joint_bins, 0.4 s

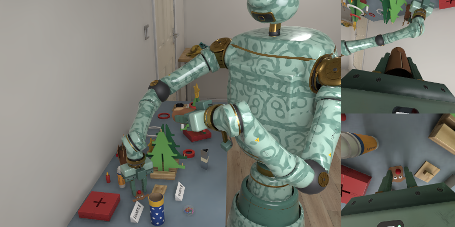R joints 70 25 -86 66 95 -87 -16, 548 -184 766, 0 -1 -100, -100 10 0, 32. L joints 47 14 -18 107 120 -101 -4, 469 13 1119, -1 -95 -30, 100 -1 0, 45. Torso joints 324. Base. Camera 965 653 1484, -52 -75 -40, -81 58 -4

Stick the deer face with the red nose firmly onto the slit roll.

128 129 128 129 128 128 128 60 128 128 128 128 128 128 128 98 128 128 128 128
